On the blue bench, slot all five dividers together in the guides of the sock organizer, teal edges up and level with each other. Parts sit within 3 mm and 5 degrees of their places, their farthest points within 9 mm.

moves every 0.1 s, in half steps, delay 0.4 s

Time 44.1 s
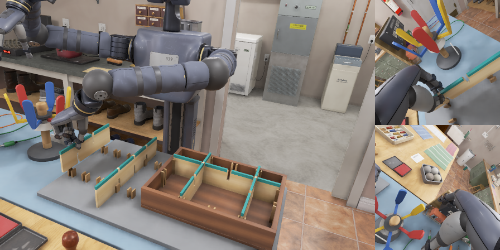C525 R377553458500600500465500406096t515488623i521606624m504606625r487607622l472604602e354548542 L429595426500600500592500462000t515461624i524446625m508446625r491460560l479460555e522547446

L579490490501436502500e604442517
L580496491501432502500
L580498491500432500500r500498499l500499499
L580500491500432500500
L579500490500432500500e552436547
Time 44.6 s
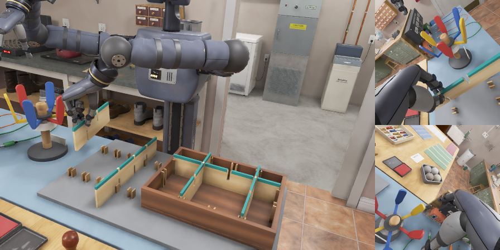C525 R377553458500600500465500406096t515488623i521606624m504606625r487607622l472604602e354548542 L442583424500600499600500496000t515461624i524446625m508446626r490460558l479460552e543534448

L579500490500432500500e544450542
L580500491499432498500e547484526
L579500490499430498500e546500516
L580500487499430498500e537498516
L580498487499430498500e532504512
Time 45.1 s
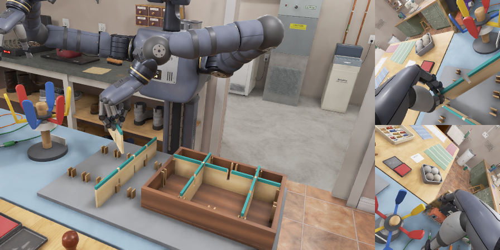C525 R377553458500600500465500406096t515488623i521606624m504606625r487607622l472604602e354548542 L463583421499600498584501555000t515461624i524446625m508446626r490458556l478458551e560519459

L579500490499432498500
L579500490502432499500
L581500489501430497500e517510502
L581500489501430497500
L581502489501430497500
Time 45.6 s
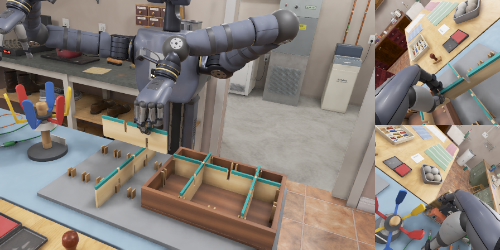C525 R377553458500600500465500406096t515488623i521606624m504606625r487607622l472604602e354548542 L485583418501600497536502593000t515461624i524446625m508446626r490458556l478458551e571519463

L581500489501430497500e506508499
L581498489501430497500e509518495
L581500489501432497500e507514496
L581502489502432496500e503508498
L581502489503432498500e503506498
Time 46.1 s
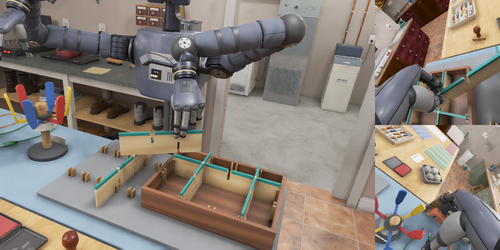C525 R377553458500600500465500406096t515488623i521606624m504606625r487607622l472604602e354548542 L506584415503600498474503597000t515461624i524446625m508446626r490458556l478458551e575521464

L576504489502434499500e503508498
L566514490501444497500e502510496
L552524494501456497500e502512495
L530526497502474499500
L512524498500488500500
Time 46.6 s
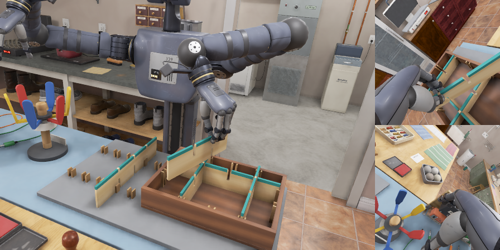C525 R377553458500600500465500406096t515488623i521606624m504606625r487607622l472604602e354548542 L529584412504600501419502558000t515461624i524446625m508446626r490458556l478458551e578524463

L503514501
hold
hold
hold
L497504499505502497500
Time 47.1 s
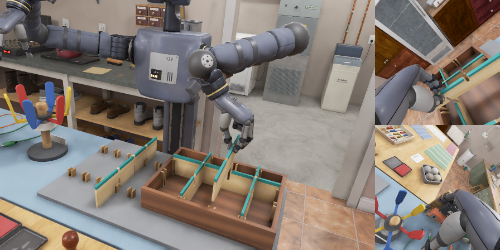C525 R377553458500600500465500406096t515488623i521606624m504606625r487607622l472604602e355548542 L537589411504600503408503539000t515461624i524446625m508446626r490458556l478458551e578527462

L496508498510504494500
L496510498509502495500
L498510497505500497500
L499508498503500498500
L500506500
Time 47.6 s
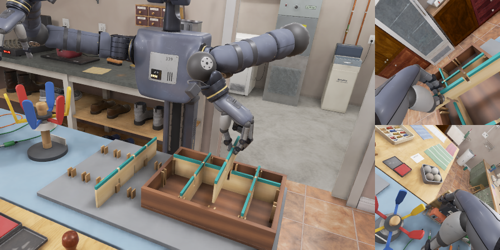C525 R377553459500600500465500406096t515488623i521606624m504606625r487607622l472604602e354548542 L537590411506600506409504540000t515461624i524446625m508446626r490458556l478458551e576527461

L500504500
hold
hold
hold
L501504502497500502500t502479492i497509497m497513494r500499499
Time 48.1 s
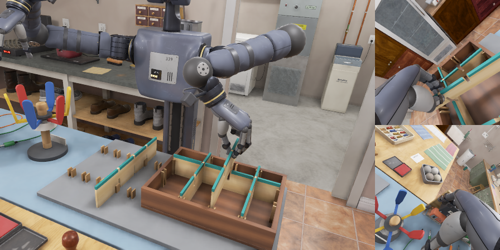C525 R377553458500600500465500406096t515488623i521606624m504606625r487607622l472604602e354548542 L536592411508599509409504541000t515461624i524446625m508446626r490458556l478458551e575528460

L501508502492500502500
L502510503489500504500
L503510505487500505500
L502512508487500505500i498510496m499511494
L501514506489500504500
L503518505491500505500
